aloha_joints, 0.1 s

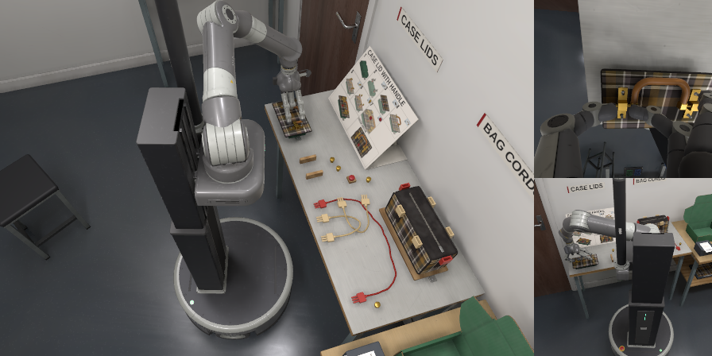R joints -100 67 -42 90 38 56 95, 258 541 878, 2 -7 -100, 28 -96 7, 16, tips 0 -21 158, 30 121 160, 0 19 161, -30 121 160. Torso joints 900. Base. Camera 189 -691 2164, -1 54 -84, 100 1 -1
[-1.745, 1.167, -0.726, 1.577, 0.658, 0.975, 1.667, 0.11, 0.000, -0.021, 0.158, 0.030, 0.121, 0.160, 0.000, 0.019, 0.161, -0.030, 0.121, 0.160, 0.900, 0.000, 0.000, 0.000]

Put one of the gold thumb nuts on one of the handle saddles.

[-1.756, 1.140, -0.739, 1.591, 0.638, 0.992, 1.669, 0.11, 0.000, -0.021, 0.158, 0.030, 0.124, 0.158, 0.000, 0.019, 0.160, -0.030, 0.124, 0.157, 0.900, 0.000, 0.000, 0.000]
